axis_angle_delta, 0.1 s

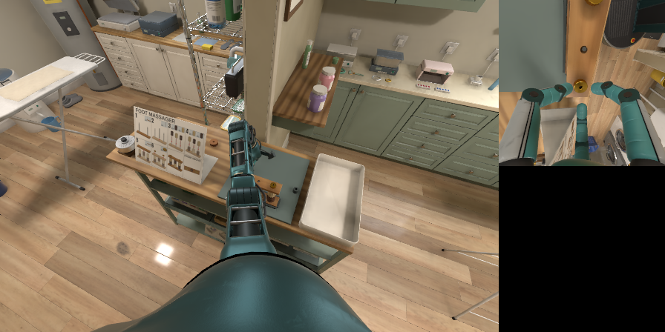R 612 87 186, -17 13 -98, -76 61 21, 35, tips 0 -26 153, 22 13 153, -22 13 152. Base. Camera 104 9 888, 60 7 -79, 12 -99 0

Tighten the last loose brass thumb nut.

position: -0.1 0.0 -1.6; rotation: 0.01 -0.04 1.00 7.4; gripper: 3.5; index: 0.1 0.0 0.0; middle: 0.0 0.0 0.0
